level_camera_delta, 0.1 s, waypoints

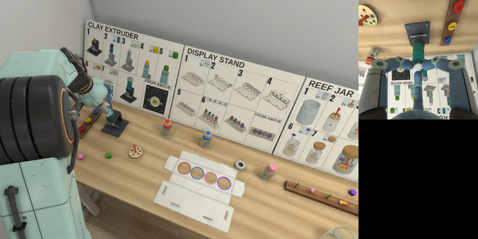R -234 614 537, 17 93 33, -54 -19 82, 19, tips 0 -18 132, 15 8 131, -14 8 131. Base. Camera 755, 3 79 61, 100 -4 0

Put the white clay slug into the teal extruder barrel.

R500501501500500500501t500499501i502501502m499501502
